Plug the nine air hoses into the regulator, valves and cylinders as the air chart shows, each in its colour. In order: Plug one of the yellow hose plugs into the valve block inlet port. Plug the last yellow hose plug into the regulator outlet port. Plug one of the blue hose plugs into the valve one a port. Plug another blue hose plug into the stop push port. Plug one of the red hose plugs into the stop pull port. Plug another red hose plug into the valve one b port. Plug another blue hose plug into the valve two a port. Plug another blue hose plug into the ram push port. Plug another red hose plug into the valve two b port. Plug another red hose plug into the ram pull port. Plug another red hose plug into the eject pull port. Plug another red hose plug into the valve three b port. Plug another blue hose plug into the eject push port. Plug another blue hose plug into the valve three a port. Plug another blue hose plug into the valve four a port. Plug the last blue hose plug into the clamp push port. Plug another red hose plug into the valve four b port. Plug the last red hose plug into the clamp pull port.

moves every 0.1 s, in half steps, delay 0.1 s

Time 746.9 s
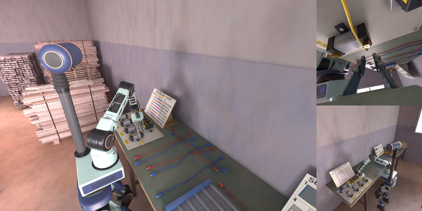C526 R464688498530565430592500539028e446584482

R501502498498498499500
hold
hold
hold
hold
R498490499513500506500
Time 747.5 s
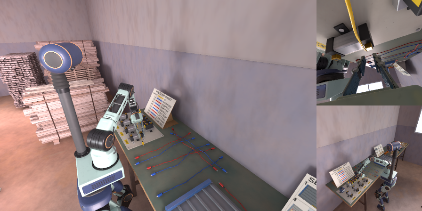C526 R464688497531563429592500540028e446584482

R499482497524500511500
R501478491530502512500
R499482487529504514500
R501482484529506514500
R504484486529506514500
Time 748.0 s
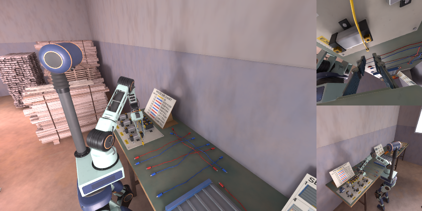C526 R464684495523580445592500539028e450566467

R505490489524504511500
R504498493519504507500
R501500498511502505500
R500500500
R500502500501500503500
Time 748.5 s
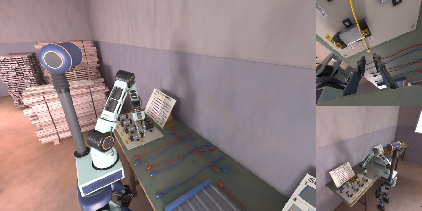C526 R465682493515590460593500536028e452558458

hold
hold
hold
hold
R504520493503502499500
R508540484504504500500
